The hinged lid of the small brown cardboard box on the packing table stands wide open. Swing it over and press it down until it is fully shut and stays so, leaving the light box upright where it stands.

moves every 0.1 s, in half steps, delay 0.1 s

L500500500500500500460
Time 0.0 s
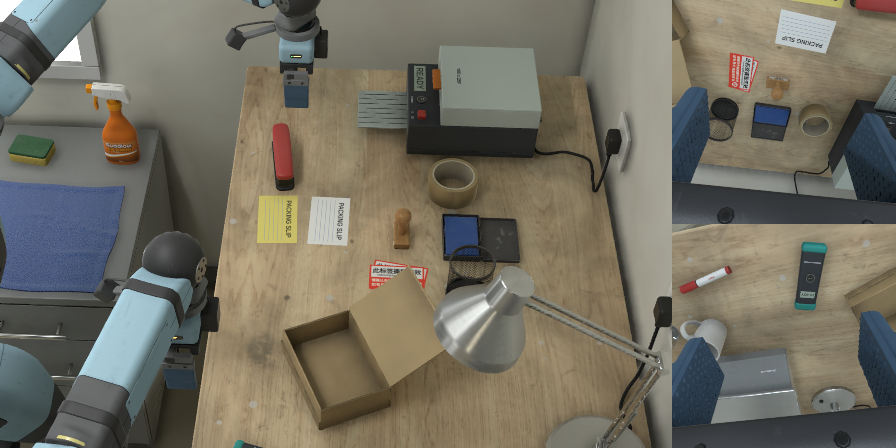C547 R452806476500600500505500600094e416774384 L488800609500600500504500600094e411770671

L506514482494496500460
L516534452486492498460
L524550430480488496460
L529560420474484496460e530522484
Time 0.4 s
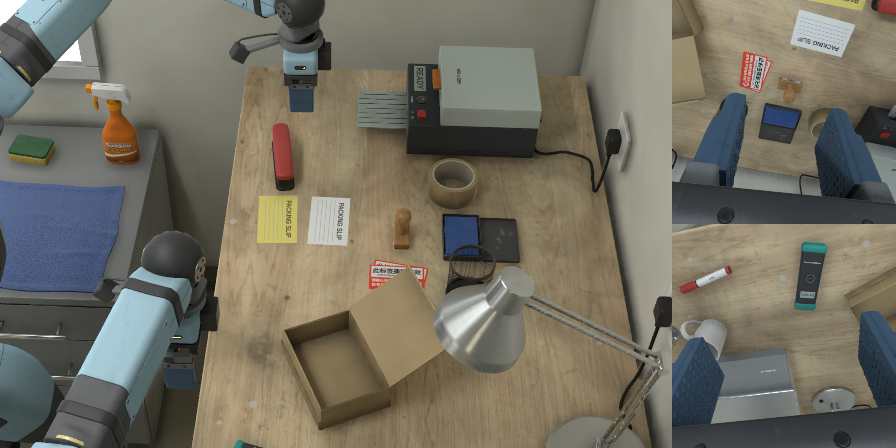C547 R452806476500600500505500600094e416774384 L490805603501600493500507600039e413772670

L531564418472484496471e532524482
L533566420472484494500e534530480
L535568422472482494500e534534480
L536570424472482496500e534538480
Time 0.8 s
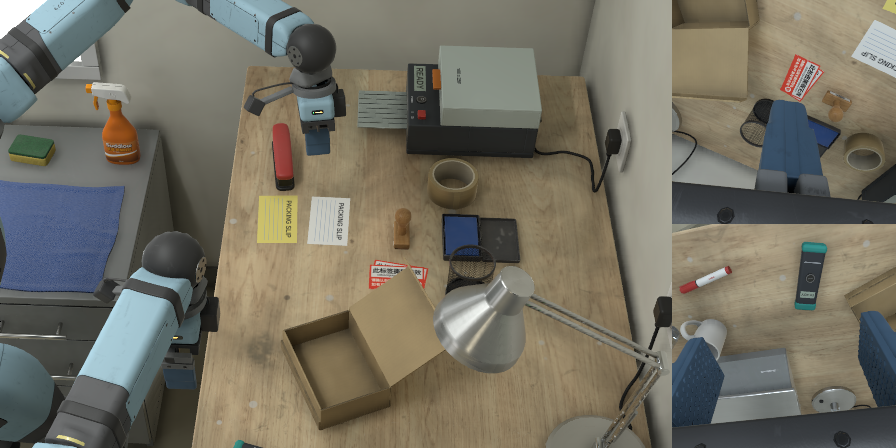C547 R452806476500600500505500600094e416774384 L497819585507596474489527596000e420777666

L540574430472484496500e534540478
L540576436472484494500
L542578444472482494500
L544582450472482494500
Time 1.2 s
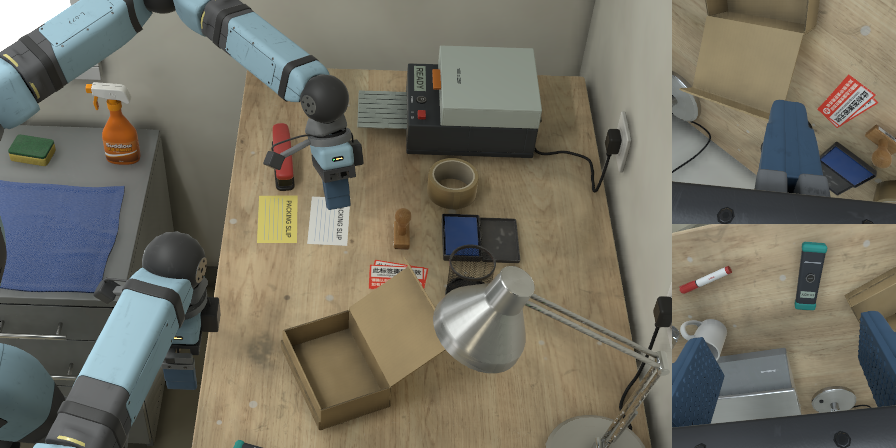C547 R453806476500600500505500600094e416774384 L506835570514589456478546586000e428786662

L544580464474484494500
L540570480478488496500e516546488
L528546492486492496500e508530494
hold
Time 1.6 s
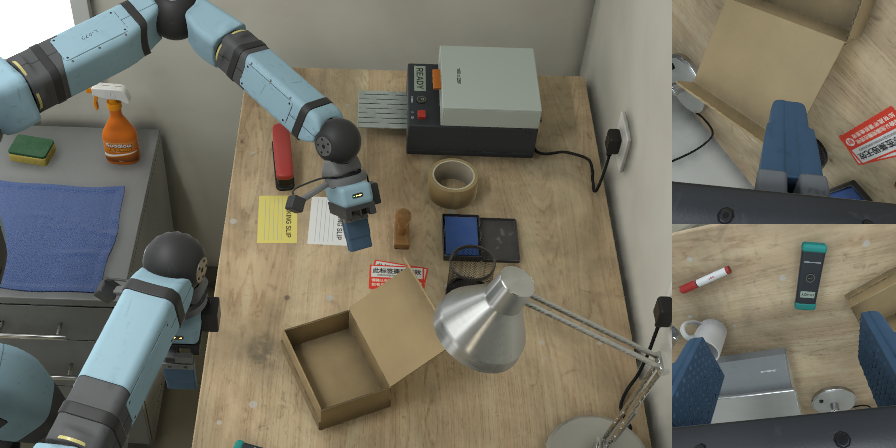C547 R453806476500600500505500600094e416774384 L515851563521580444471560574000e433798658

hold
hold
L504504504498500500500
L520522520490500498500
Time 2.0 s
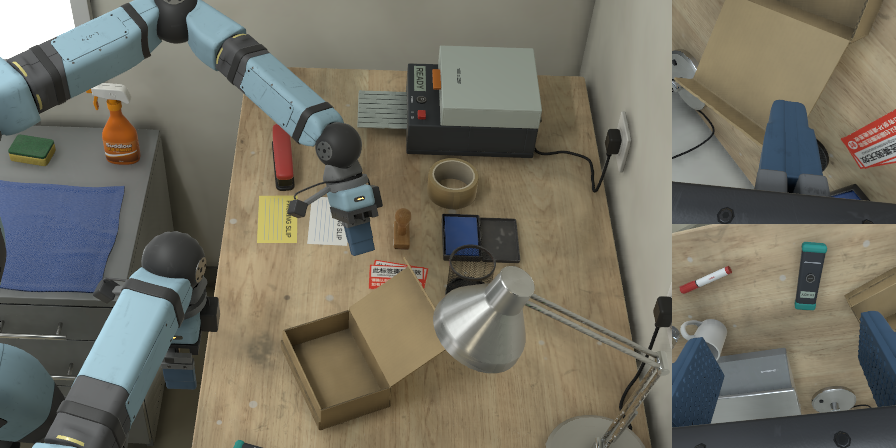C547 R452806476500600500505500600094e416774384 L515852563523579443471562573000e433800658

L536540538482500494500
L550556544476498490500
L560564538472498488500
L562566522472500488500
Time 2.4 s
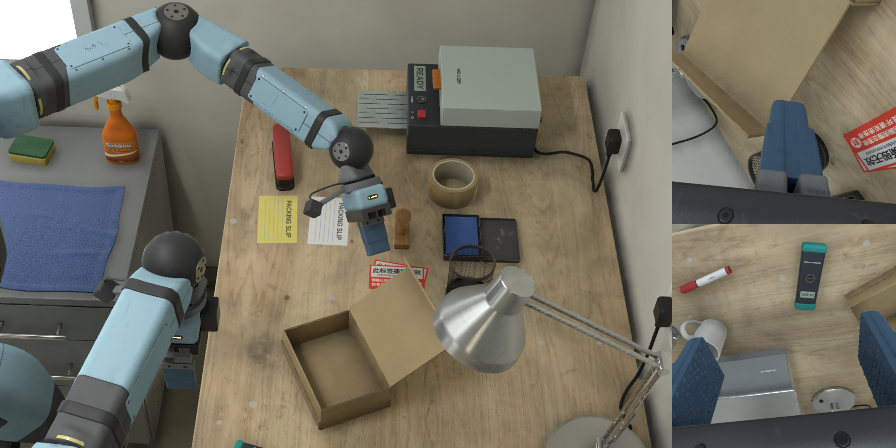C547 R452806476500600500505500600094e416774384 L524862571527568432474573564000e432811660

L556562504476500490500e512580468
L546552484482500492500
L536540470486498494500
L524524460
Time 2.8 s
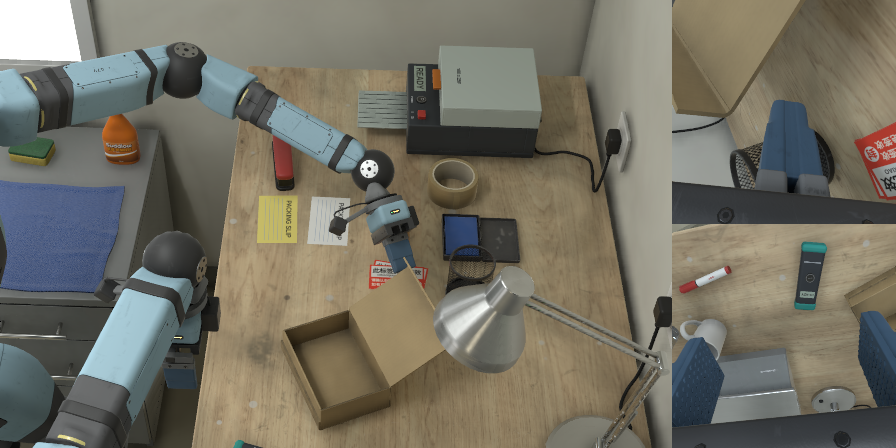C547 R453806476500600500505500600094e416774384 L535874571531555422480584551000e434828654

L512508460
L498486472
L488470486
L480460494
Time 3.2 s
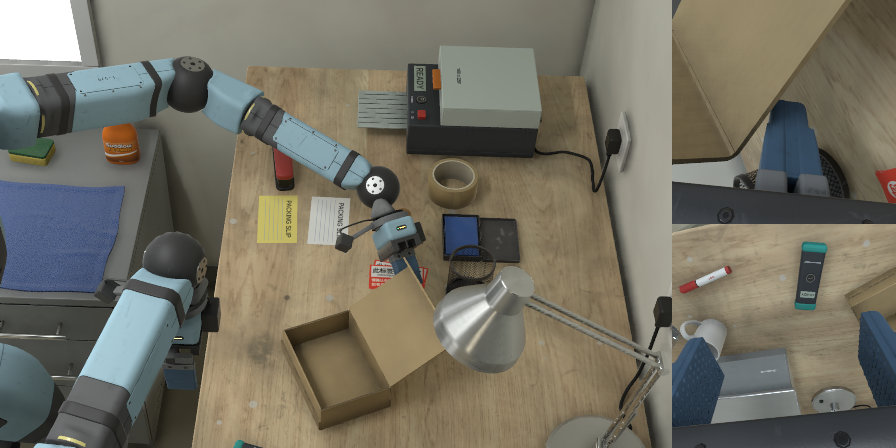C547 R453806476500600500505500600094e416774384 L537874564532553421480585549000e437832648

L474460492e492468524
L468460490e494464524
L464460486
L458464486
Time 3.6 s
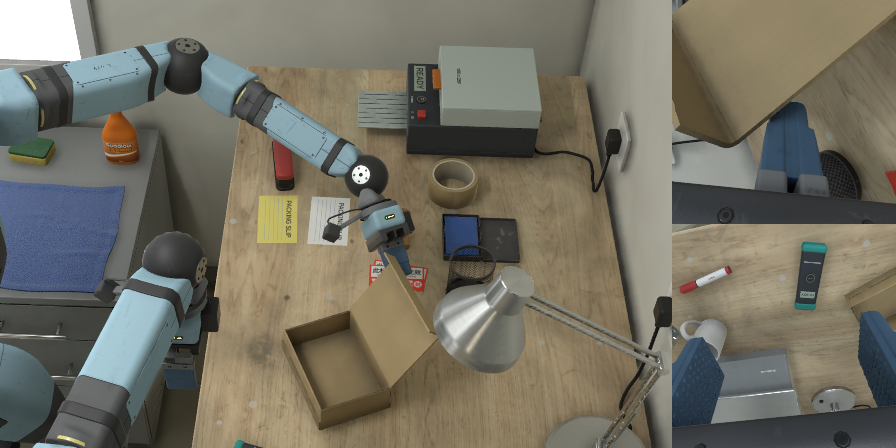C547 R453806476500600500505500600094e416774384 L531866562532553421480585549000e435825653

L452470484
L446478482
L444484478
L442496478e486480520
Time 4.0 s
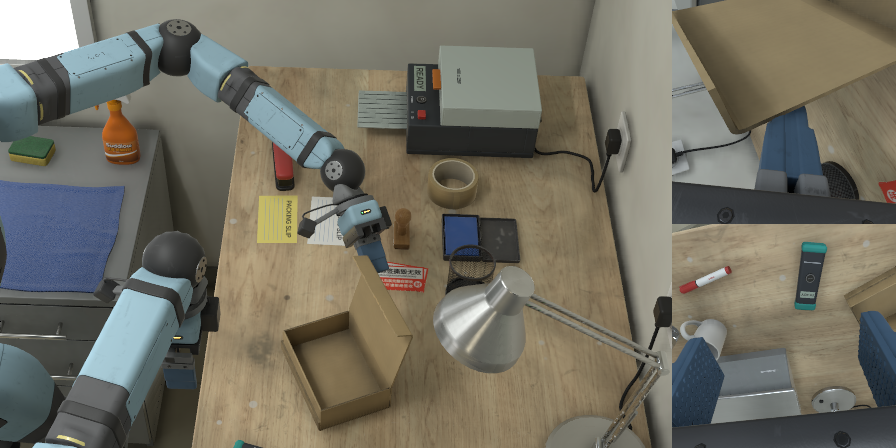C547 R452806476500600500505500600094e416774384 L520860558532553421480585549000e432819659

L442506478502502502500e490472516
L450512478514502506500
L462512478528502512500
L470510470534500514500
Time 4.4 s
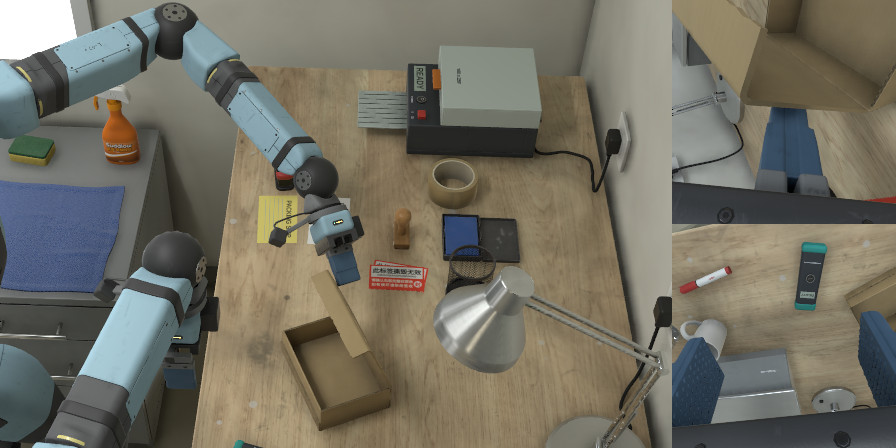C547 R452806476500600500505500600094e416775384 L508861553530559425478580555000e430812662

L470514464536500514500
L472518460536500514500
L474522456536500514500
L476526452536500514500e541450416
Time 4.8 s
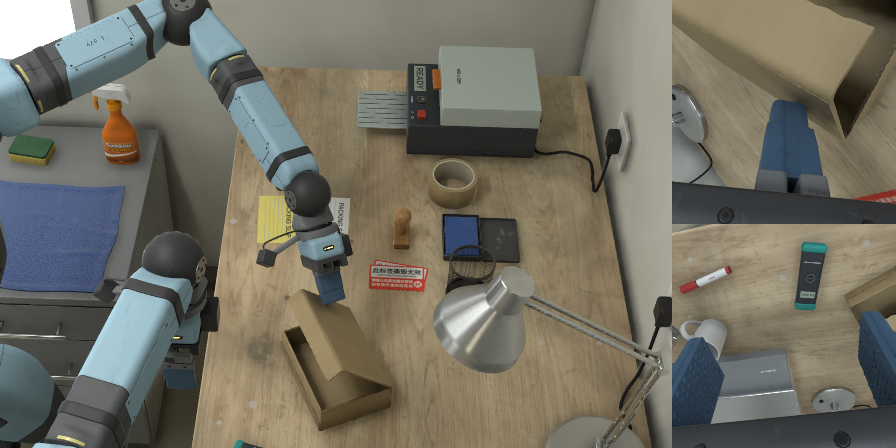C547 R452806476500600500505500600094e416775384 L502865545522580444470560574000e438796651

L478530454536500514500e539456410
L480536460536500514500e537470406
L482544466536500514500e531484412
L488546478530500512500e524500428
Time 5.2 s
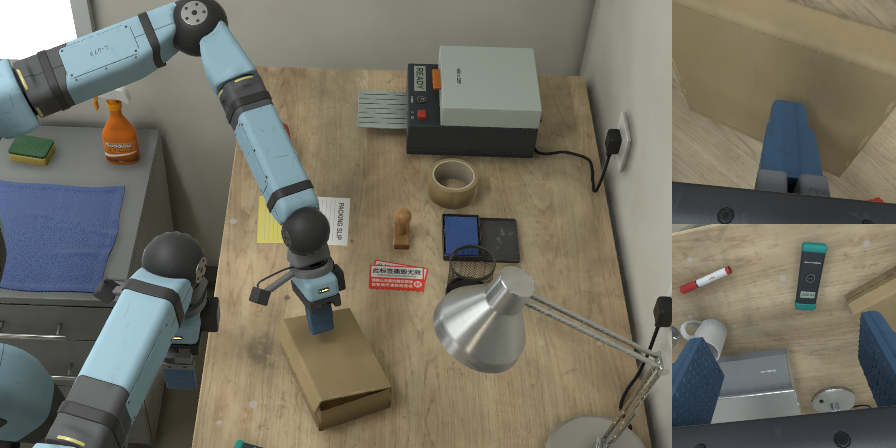C547 R452806476500600500505500600094e416774384 L497872536513594468465535587000e446787632

L492544488520500508500e518508446
L494538496510502504500
L496528500
L498516502502500500500
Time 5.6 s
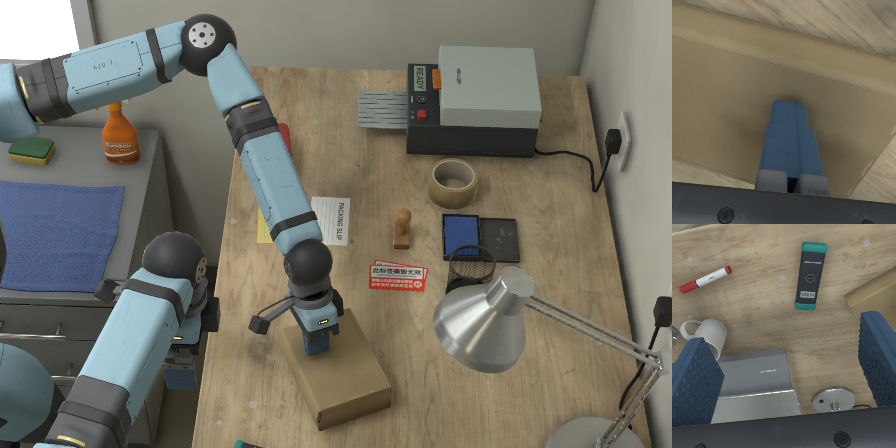C547 R452806476500600500505500600094e416774384 L496881533508598480464521591000e450788620

hold
hold
L496480500
L494446498498500502540
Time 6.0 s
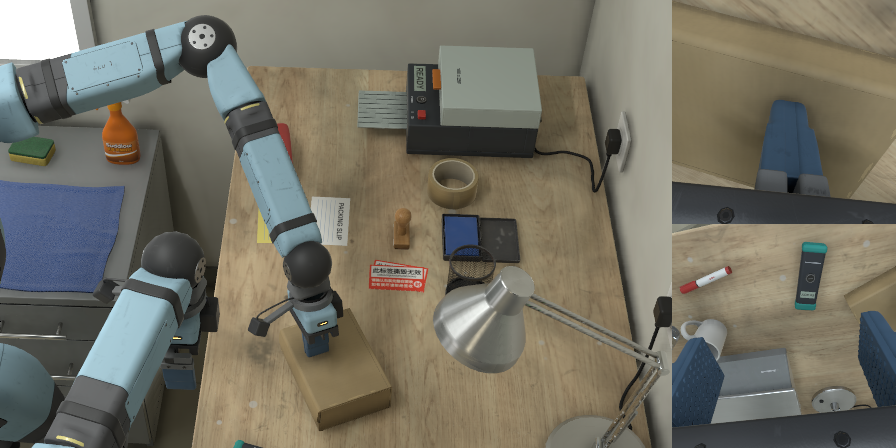C547 R452806476500600500505500600094e416774384 L496881533508598481464520591000e450788620

L486418494498500500540e486452512
L476410490500500500540e482442510
L466410486500500500540e480442510
L460418484500500500540
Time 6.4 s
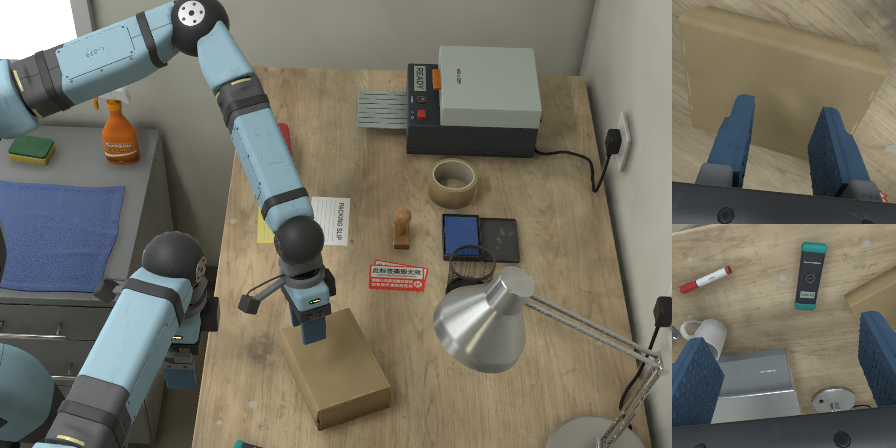C547 R452806476500600500505500600094e416774384 L492863532508598480464521591050e447779622

L458432484500500500535
L462450486
L478472492
hold
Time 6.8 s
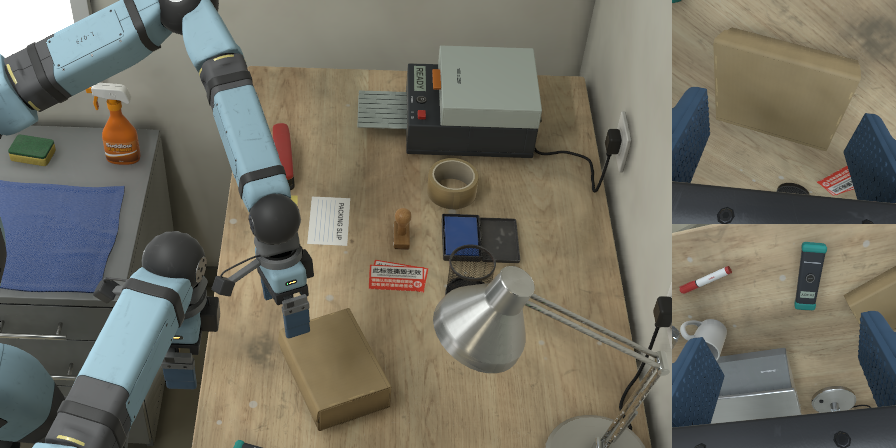C547 R452806476500600500505500600094e416774384 L483850529508598480464521591094e443770624

hold
hold
hold
hold
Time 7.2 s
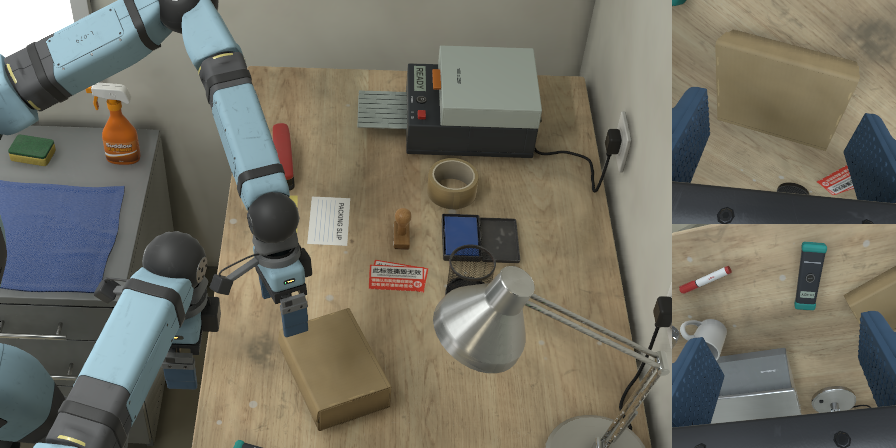C547 R453806476500600500505500600094e416774384 L483850529508598480464521591094e443769624

hold
hold
hold
hold
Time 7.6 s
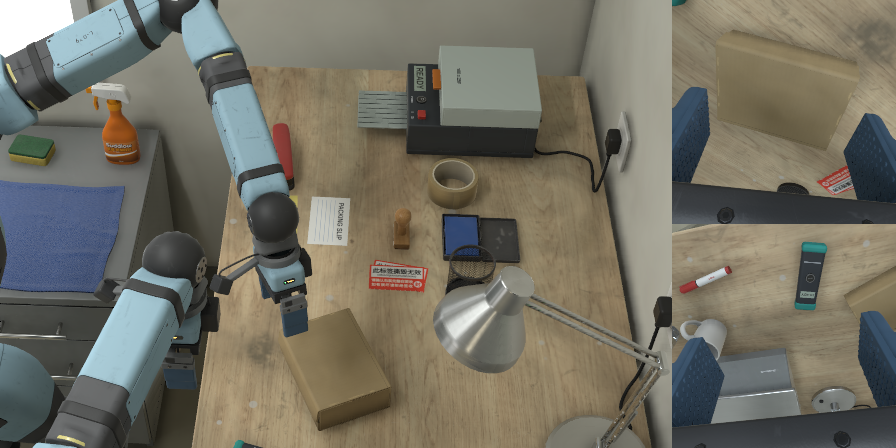C547 R453806476500600500505500600094e416774384 L483850529508598480464521591094e443769624

hold
hold
hold
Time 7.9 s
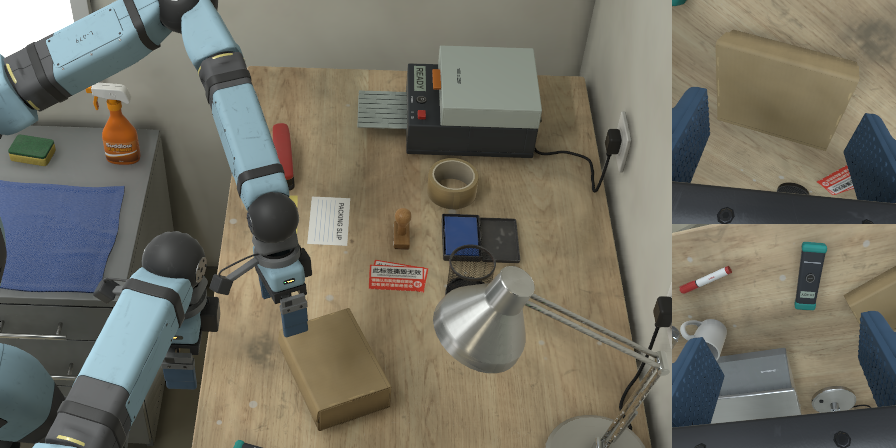C547 R452806476500600500505500600094e416774384 L483849528508598480464521591094e443769624

hold
hold
hold
hold
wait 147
done
